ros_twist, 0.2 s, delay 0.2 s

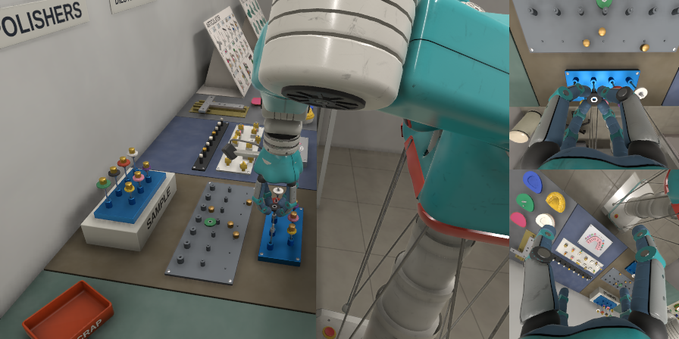R 354 -223 1182, 0 0 -100, 0 100 0, 126, tips 0 -73 123, 72 0 123, 0 72 123, -72 0 123. L 370 184 937, 1 0 -100, 78 -63 1, 17, tips 0 15 124, 15 0 123, 0 -16 123, -16 0 123. Camera 293 676 1341, 20 -81 -55, -96 -26 4

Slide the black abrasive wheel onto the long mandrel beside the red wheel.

right_twist: {linear: {x: 0.000, y: 0.000, z: 0.000}, angular: {x: 0.00, y: 0.00, z: 0.00}}
right_gripper: {position: 0.126}
right_thumb: {thumb_x: 0.000, thumb_y: 0.000, thumb_z: 0.000}
right_index: {index_x: 0.000, index_y: 0.000, index_z: 0.000}
right_middle: {middle_x: 0.000, middle_y: 0.000, middle_z: 0.000}
right_ring: {ring_x: 0.000, ring_y: 0.000, ring_z: 0.000}
left_twist: {linear: {x: -0.001, y: -0.001, z: -0.023}, angular: {x: 0.00, y: 0.00, z: 0.00}}
left_gripper: {position: 0.002}
left_thumb: {thumb_x: 0.000, thumb_y: 0.000, thumb_z: 0.000}
left_index: {index_x: 0.000, index_y: 0.000, index_z: 0.000}
left_middle: {middle_x: 0.000, middle_y: 0.000, middle_z: 0.000}
left_ring: {ring_x: 0.000, ring_y: 0.000, ring_z: 0.000}
